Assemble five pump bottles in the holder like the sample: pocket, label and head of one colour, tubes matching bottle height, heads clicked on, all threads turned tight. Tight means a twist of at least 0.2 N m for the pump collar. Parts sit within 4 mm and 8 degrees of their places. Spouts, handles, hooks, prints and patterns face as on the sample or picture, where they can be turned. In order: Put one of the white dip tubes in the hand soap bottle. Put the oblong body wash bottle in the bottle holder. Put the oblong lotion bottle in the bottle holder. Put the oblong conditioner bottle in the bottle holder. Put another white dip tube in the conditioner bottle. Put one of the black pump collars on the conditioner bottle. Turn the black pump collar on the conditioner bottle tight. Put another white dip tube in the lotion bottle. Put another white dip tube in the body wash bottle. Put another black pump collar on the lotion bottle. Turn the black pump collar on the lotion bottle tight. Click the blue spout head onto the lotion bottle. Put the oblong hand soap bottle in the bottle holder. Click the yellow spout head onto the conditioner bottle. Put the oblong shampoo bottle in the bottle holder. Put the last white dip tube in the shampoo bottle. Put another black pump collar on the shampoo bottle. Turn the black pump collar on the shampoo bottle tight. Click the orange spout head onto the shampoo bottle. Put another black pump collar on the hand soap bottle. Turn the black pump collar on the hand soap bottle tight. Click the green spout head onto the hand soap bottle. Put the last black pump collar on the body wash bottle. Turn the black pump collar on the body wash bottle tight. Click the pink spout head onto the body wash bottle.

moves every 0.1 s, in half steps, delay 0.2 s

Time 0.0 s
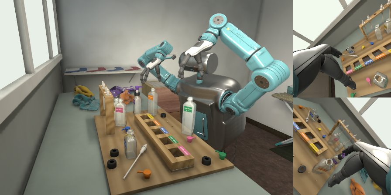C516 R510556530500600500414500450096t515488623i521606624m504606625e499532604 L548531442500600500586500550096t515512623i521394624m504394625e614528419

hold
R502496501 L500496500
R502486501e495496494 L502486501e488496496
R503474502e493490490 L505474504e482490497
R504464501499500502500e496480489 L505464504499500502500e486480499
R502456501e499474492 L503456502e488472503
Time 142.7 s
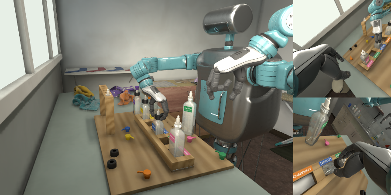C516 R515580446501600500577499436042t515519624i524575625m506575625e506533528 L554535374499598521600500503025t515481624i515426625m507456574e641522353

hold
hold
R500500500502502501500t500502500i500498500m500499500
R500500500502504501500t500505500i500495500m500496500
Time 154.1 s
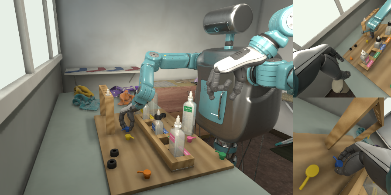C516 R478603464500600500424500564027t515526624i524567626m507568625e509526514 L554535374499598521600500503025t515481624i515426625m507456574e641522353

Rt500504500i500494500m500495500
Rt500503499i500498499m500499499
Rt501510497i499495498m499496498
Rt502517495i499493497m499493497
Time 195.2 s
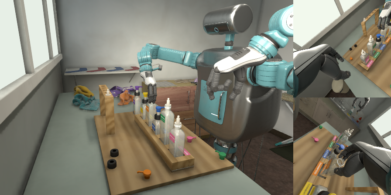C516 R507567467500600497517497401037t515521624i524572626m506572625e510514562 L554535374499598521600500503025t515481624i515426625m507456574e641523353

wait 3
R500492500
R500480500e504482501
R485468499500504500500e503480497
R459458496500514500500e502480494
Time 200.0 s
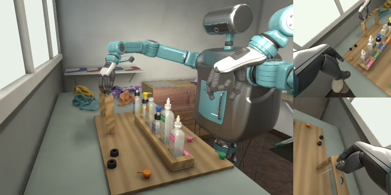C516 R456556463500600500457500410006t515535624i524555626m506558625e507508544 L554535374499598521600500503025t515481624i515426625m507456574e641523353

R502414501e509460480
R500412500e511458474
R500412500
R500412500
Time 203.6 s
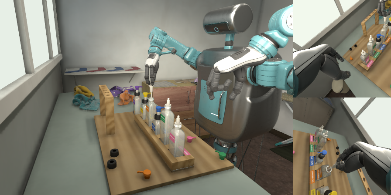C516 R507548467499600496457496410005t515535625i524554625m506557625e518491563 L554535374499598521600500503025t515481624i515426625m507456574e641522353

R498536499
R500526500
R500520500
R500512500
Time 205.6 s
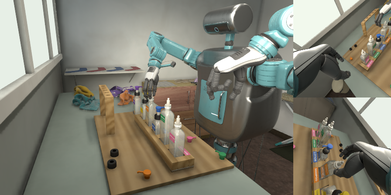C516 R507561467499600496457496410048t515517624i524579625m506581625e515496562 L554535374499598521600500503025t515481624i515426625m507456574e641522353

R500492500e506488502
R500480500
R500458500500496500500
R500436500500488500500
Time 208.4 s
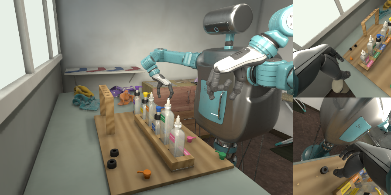C516 R528578514501600499586499449046t515516625i524577625m506577625e525522591 L554535374499598521600500503025t515481624i515426625m507456574e641522353

R502560501499464502500
R500546500499472502500
R500528500499484502500
R500512500500494500500
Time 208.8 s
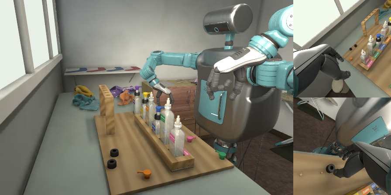C516 R529592515501600500597499474046t515516625i524577625m506577625e520526584 L554535374499598521600500503025t515481624i515426625m507456574e641522353

R500504500
hold
hold
R500510500e496496492
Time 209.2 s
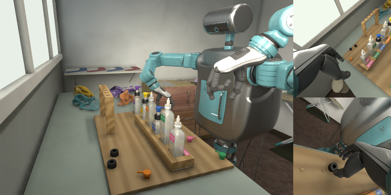C516 R529595515500600500598500482046t515516625i524577625m506577625e518528582 L554535374499598521600500503025t515481624i515426625m507456574e641522353

R497522501
R497536501
R497542501502500501500
R498536499
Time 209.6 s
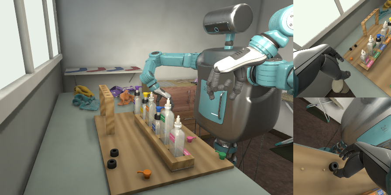C516 R528598515500600500598500482046t515516625i524577625m506577625e518528581 L554535374499598521600500503025t515481624i515426625m507456574e641522353

R500526500
hold
R500504500
hold
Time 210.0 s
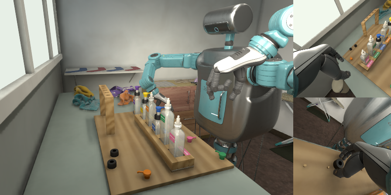C516 R528605516500600501598500482046t515516625i524577625m506577625e517531580 L554535374499598521600500503025t515481624i515426625m507456574e641522353

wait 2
Rt500505500i500496501m500495500
hold
Rt500505500i500496500m500495500
Rt500505500i500494500m500495500
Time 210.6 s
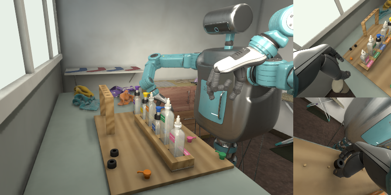C516 R528605516500600501598500482042t515518625i524575625m506575625e517531580 L554535374499598521600500503025t515481624i515426625m507456574e641522353

Rt500505500i500494500m500495500
Rt500505500i500495500m500495500
Rt500505500i500494500m500495500
Rt500502499i500498499m500499499
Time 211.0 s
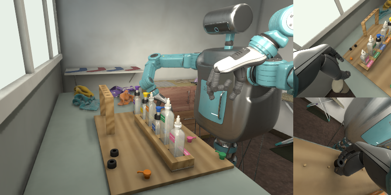C516 R528605516500600501598500482030t515524625i524569626m506569626e517531580 L554535374499598521600500503025t515481624i515426625m507456574e641522353

Rt500509498i499496499m500496499
Rt501517495i499493498m500494497
Rt502521494i499490498m500491497
Ri499490497
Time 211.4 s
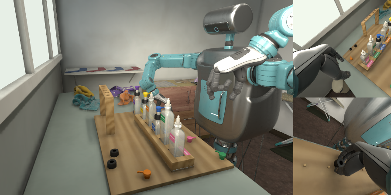C516 R528605516500600501598500482028t515525625i524567625m506568625e517531580 L554535374499598521600500503025t515481624i515426625m507456574e641522353

R500492500i498489497m500490496
R500478500
R497456490500498500500
R490430475500496500500t501514497i499493498m500493498
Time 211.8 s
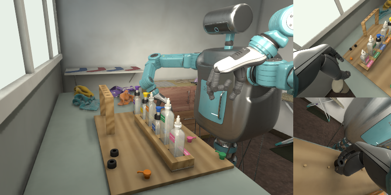C516 R528604516500600501598500482026t515526624i524567625m506567625e517531580 L554535374499598521600500503025t515481624i515426625m507456574e641522353

R482414460500494500500e481460470
R479408450500494500500e476456458
R479406446500494500500t502516496i499492498m500492497e477456452
R479404446500494500500t502514497i499493499m500493498e480458453
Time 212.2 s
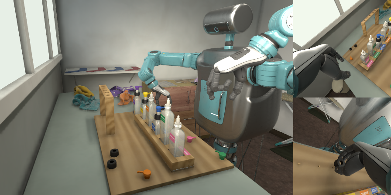C516 R526589510500600500599500485027t515525624i524567625m506567625e515526577 L554535374499598521600500503025t515481624i515426625m507456574e641522353

R477406445500494500500t502516495i499492498m499492497e481458445
R475408443500494500500t502518495i499491498m499491497e483456439
R473414438500494500500t502520494i499490497e484462431
R471418431500494500500t502518495i499491497e486462423
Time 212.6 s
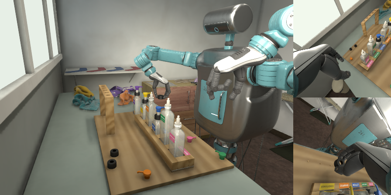C516 R521569498500600500599501489027t515526624i524567626m506567625e511517567 L554535374499598521600500503025t515481624i515426625m507456574e641522353

R467428423500494500500t502520494i498490497e489464409
R463436417500494500500
R463454413500494500500
R463476413498492499500m500490496
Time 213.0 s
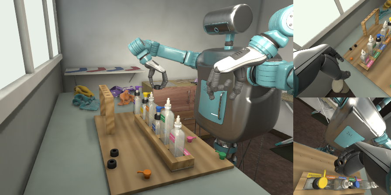C516 R514553483500600501600500494026t515526624i524567625m506567625e508508551 L554535374499598521600500503025t515481624i515426625m507456574e641523353

R471502431499492502500
R483522462499496502500
R493526489499498502500t501517496i499492498m500492497e500506487
R497516501t501514497i499493499m500493498
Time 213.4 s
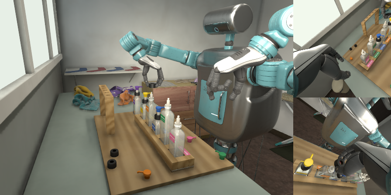C516 R508549467500600501600500499026t515526624i524567625m506567625e508507529 L554535374499598521600500503025t515481624i515426625m507456574e641522353

hold
Ri499493498
hold
R500502500
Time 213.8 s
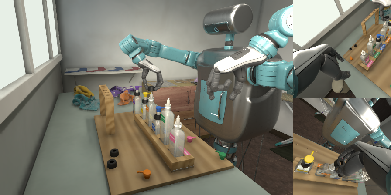C516 R507552467500600500600500500027t515526624i524567626m506567625e508508528 L554535374499598521600500503025t515481624i515426625m507456574e641522353

R500512500
R500522500
R499532502
R499536502
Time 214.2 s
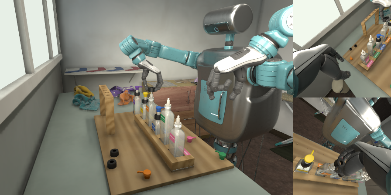C516 R507553467500600500600500500027t515525624i524567625m506567625e508509528 L554535374499598521600500503025t515481624i515426625m507456574e641522353

R500532500
R500528500
R500524500
R500520500
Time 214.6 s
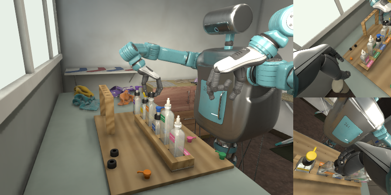C516 R507560467500600500600500500027t515525624i524567625m506567625e507512529 L554535374499598521600500503025t515481624i515426625m507456574e641522353

R500516500t501517496
Rt501520494i499493498m500493498
Rt501516496i499494499m500493498
Rt501517495i499492498m500492497
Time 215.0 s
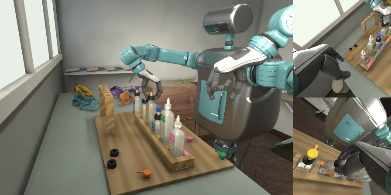C516 R507564467500600500600500500027t515525625i524566625m506567625e507515529 L554535374499598521600500503025t515481624i515426625m507456574e641522353

Rt502518495i499491498
Rt502519495m500491497
R500500500500512500500e499492508
R500500500500538500500
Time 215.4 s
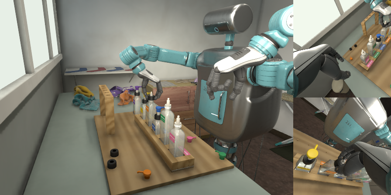C516 R507563467500600500600500500026t515526624i524567625m506567625e507515529 L554535374499598521600500503025t515481624i515426625m507456574e641522353

R500502500500568500500
R500502500498590499500e500490587
R500502500498600499500
R500502500500604500500e515470592
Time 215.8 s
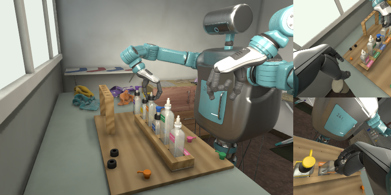C516 R507564467500600501594501466026t515526624i524567625m506567625e506514535 L554535374499598521600500503025t515481624i515426625m507456574e641523353

R500502500500606500500
R500502500498606499500e530442566
R501500498498600499500
R501500498498588499500
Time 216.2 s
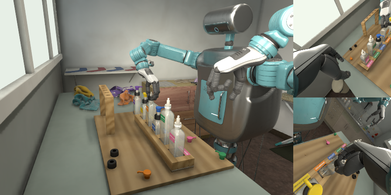C516 R507564467499600501545501411026t515526624i524566625m506567625e509508554 L554535374499598521600500503025t515481624i515426625m507456574e641522353

R501502496498576499500e547396480
R501502498498568499500
R500502500500560500500e569384429
R500502500501552498500e565410429
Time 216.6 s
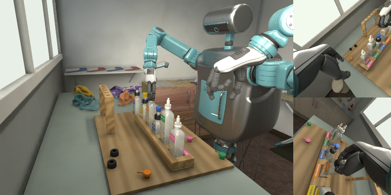C516 R508564467499600500486500401026t515526624i524566625m506567625e517490557 L554535374499598521600500503025t515481624i515426625m507456574e641522353

R498502499501548498500t503520494i498491497m499490496e537454456
R498502499501550498500e502496488
R498502499500568500500e472528501
R499502497500590500500e455548491
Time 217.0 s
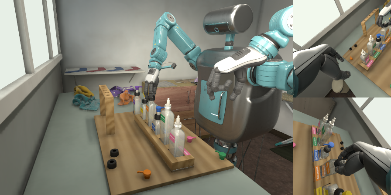C516 R508564467500600501451500413026t515526624i524566625m506567625e529472546 L554535374499598521600500503025t515481624i515426625m507456574e641523353

R497500497499604502500e462540457
R496500499499608502500
R498500499499608502500
R501502498500608500500e488526411
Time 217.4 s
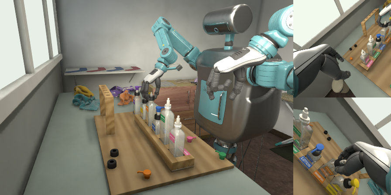C516 R507564467500600500409500459026t515526624i524566625m505567625e522478542 L554535374499598521600500503025t515481624i515426625m507456574e641523353

R501502498500608500500e481542419
R499502502501606498500
R500502500500606500500
R501502498502606501500
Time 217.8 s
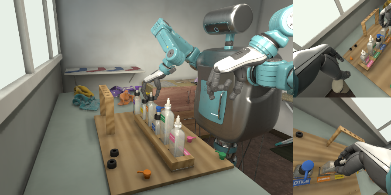C516 R507564467500600500406500534026t515526624i524566625m505567625e521482524 L554535374499598521600500503025t515481624i515426625m507456574e641522353

R500502500502596501500
R500500500500580500500e494532468
R500500500500550500500
R500500500500520500500
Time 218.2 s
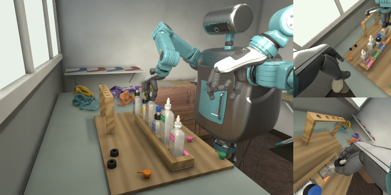C516 R507564467500600500452500588026t515526624i524567625m505567625e522488511 L554535374499598521600500503025t515481624i515426625m507456574e641522353

hold
R500500500500500500500
hold
hold
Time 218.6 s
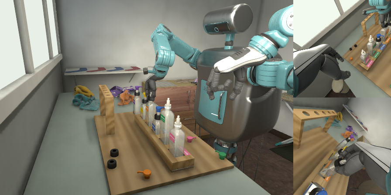C516 R507564467500600500466500594026t515526624i524567625m505567625e521491509 L554535374499598521600500503025t515481624i515426625m507456574e641522353

R502500501500498500500t502514497i499493499m500493498
R502500501500494500500t500504499i500498499m500498499
R503500499500488500500t500499500i500501500m500501500
R501500498500476500500t500499500i500501500m500501500
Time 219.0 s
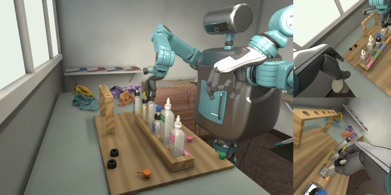C516 R507564467500600500466500594026t516526624i524567625m505567625e521491509 L554535374499598521600500503025t515481624i515426625m507456574e641522353

R500500500500454500500t500499500i500502500m500502500
R499500502500432500500t500498500i500502500m500502500
R499500502500410500500t499494500i500506500m500506500
R500500500500396500500i500506500
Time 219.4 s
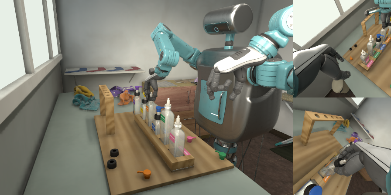C516 R507564467500600500444500583031t516524625i524569625m505569625e521490511 L554535374499598521600500503025t515481624i515426625m507456574e641522353

R500500500498388499500t500496500i500504500m501504500
R500500500498388499500t500499500e484494594
R500500500500388500500
R500500500500388500500e486516607
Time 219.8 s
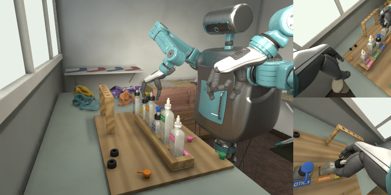C516 R507564467500600500402500521041t515518625i524575625m506574625e518487524 L554535374499598521600500503025t515481624i515426625m507456574e641522353

R500500500500388500500
R499500502500390500500
R497500501500400500500e500528580
R497502501501412498500e506512555
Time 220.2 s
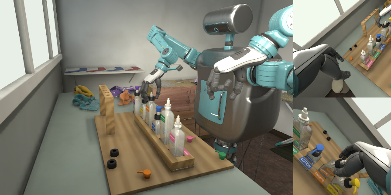C516 R508564467500600500417500444041t515519625i524575625m506575625e515489546 L554535374499598521600500503025t515481624i515426625m507456574e641523353

R498500499501418498500
R499498497498422499500
R496498499497424501500e477572524
R498500499499422502500e468600514
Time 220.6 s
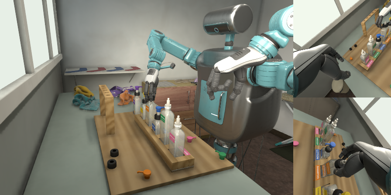C516 R508564467500600501468501405041t515519625i524575625m506575625e515494559 L554535374499598521600500503025t515481624i515426625m507456574e641523353

R499502502502412501500e467606491
R499502502500404500500
R500502500500396500500
R501500498500390500500
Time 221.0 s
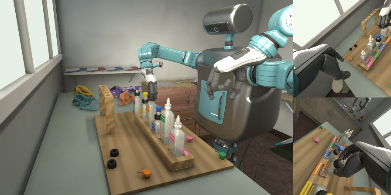C516 R507564467500600501526501403041t515519625i524575625m506575625e510512561 L554535374499598521600500503025t515481624i515426625m507456574e641522353

R501500498500386500500
R501500498500386500500e492510394
R501500498499398502500e500492403
R501500498501414503500
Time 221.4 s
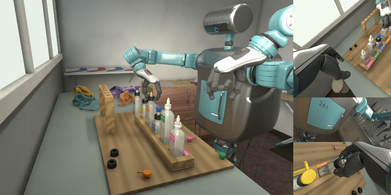C516 R507564467501600500587499450041t515519625i524575625m506575625e505522545 L554535374499598521600500503025t515481624i515426625m507456574e641522353

R500500500501446503500
hold
hold
hold
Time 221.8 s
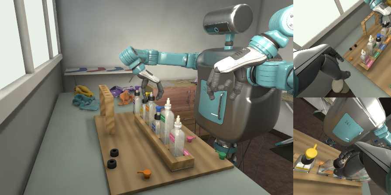C516 R508564467501600499600499499041t515519625i524575625m506575625e506521529 L554535374499598521600500503025t515481624i515426625m507456574e641523353

hold
R500500500502502501500t500506500i500495500m500495500
R500500500502504501500
R500500500500506500500t500506500m500495500
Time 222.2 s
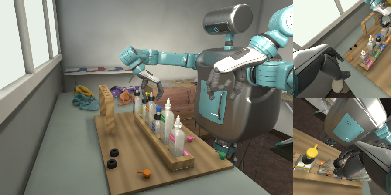C516 R507564467500600500600500499041t515519625i524575625m506574625e506521529 L554535374499598521600500503025t515481624i515426625m507456574e641523353

R500500500500508500500t500505500i500495500m500495500e500492511
R500500500500512500500t500505500i500495500m500495500
R500500500500518500500t500500499i499500500m500495500
R500502500500540500500t500504499i499498500m500499500
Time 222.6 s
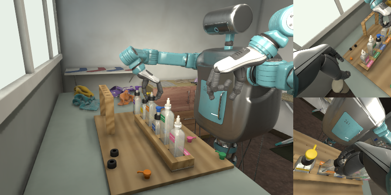C516 R508564467500600500600500494029t515525625i524569625m506568625e506520529 L554535374499598521600500503025t515481624i515426625m507456574e641523353

R497502501500566500500t501513497i499495499m500496498
R497502501500590500500t502520495i499491498m500493497e501492589
R499502502500606500500t502520495
R500500500500612500500t503520494i499490497m499491496
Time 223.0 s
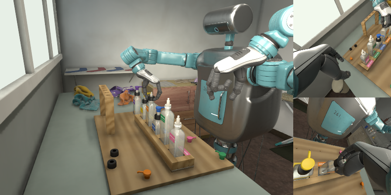C516 R507564467500600501592500460027t515526624i524568626m506567625e505520537 L554535374499598521600500503025t515481624i515426625m507456574e641522353

R500500500497612501500e521464586
R500500500497602501500
R502500501498590499500m500492497e526436541
R500500500498584499500
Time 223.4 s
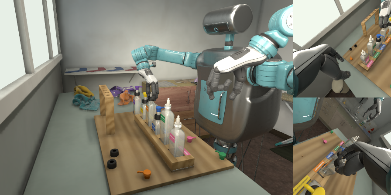C516 R507564467499600501536501407025t515527624i524568625m506566625e508516556 L554535374499598521600500503025t515481624i515426625m507456574e641523353

R500500500498582499500
R502502501501580498500e511460493
R500502500501582498500e500482481
R498500499500588500500
